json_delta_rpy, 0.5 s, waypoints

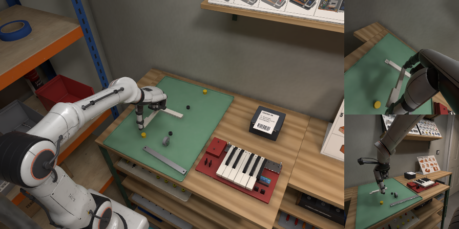R 545 73 987, 2 1 -100, 100 -7 2, 94, tips 21 -12 176, 22 143 177, 9 64 89, -15 61 79, -31 60 72. Base. Camera -86 -450 1801, 58 38 -71, 47 -88 -9

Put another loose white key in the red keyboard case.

{"arm": {"position": {"x": -23.9, "y": -192.3, "z": 0.5}, "rotation": {"roll": -0.5, "pitch": 0.3, "yaw": -0.5}, "grip": 0.58, "thumb": {"thumb_x": 0.0, "thumb_y": 10.7, "thumb_z": 2.9}, "index": {"index_x": -0.7, "index_y": -11.4, "index_z": 2.8}, "middle": {"middle_x": 0.0, "middle_y": 0.1, "middle_z": -0.3}, "ring": {"ring_x": -0.5, "ring_y": 0.7, "ring_z": -0.4}, "little": {"little_x": 0.9, "little_y": -0.7, "little_z": 0.7}}, "base": {"forward": -0.1, "left": -0.1, "turn_left": 0.0}}
